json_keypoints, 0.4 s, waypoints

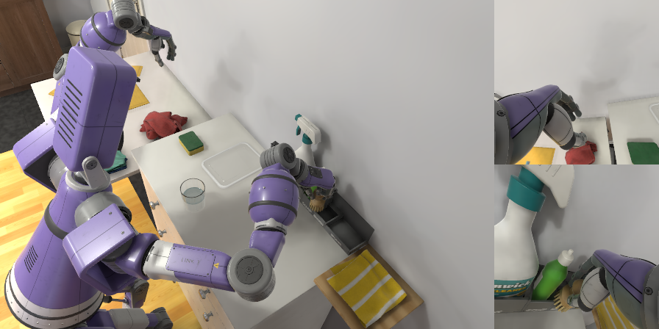R 591 -333 1130, 15 -10 -98, 82 -55 18, 14, tips 15 28 124, 24 56 126, 7 59 126, -10 43 56. L 495 339 1271, 3 -8 -100, -94 -34 0, 32, tips 15 -23 124, 23 -70 126, 6 -70 125, -10 -40 66. Base. Camera 13 -694 1955, 43 52 -74, 78 -62 2
{"right": {"points": [573.0, -320.5, 1247.8, 577.1, -323.4, 1126.7, 604.9, -342.2, 1132.9], "thumb": [15.0, 28.1, 124.4], "index": [24.0, 55.9, 125.6], "middle": [6.6, 58.5, 125.5], "ring": [-10.2, 43.1, 55.7]}, "left": {"points": [491.5, 349.4, 1390.2, 470.5, 330.4, 1270.7, 519.4, 348.2, 1270.6], "thumb": [14.9, -23.3, 124.2], "index": [23.3, -70.5, 125.5], "middle": [6.1, -70.1, 125.3], "ring": [-9.9, -40.2, 65.9]}, "base": [0.0, 0.0, 0.000]}

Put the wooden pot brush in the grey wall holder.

{"right": {"points": [603.9, -339.6, 1238.9, 614.3, -346.6, 1119.2, 630.4, -358.3, 1123.0], "thumb": [14.7, 40.1, 121.4], "index": [23.6, 53.8, 125.1], "middle": [5.7, 49.6, 120.6], "ring": [-10.1, 43.2, 55.6]}, "left": {"points": [491.9, 349.9, 1389.9, 470.8, 330.9, 1270.5, 519.7, 348.7, 1270.3], "thumb": [14.9, -22.7, 124.1], "index": [23.6, -70.9, 125.5], "middle": [6.0, -70.2, 125.5], "ring": [-9.9, -40.1, 66.0]}}
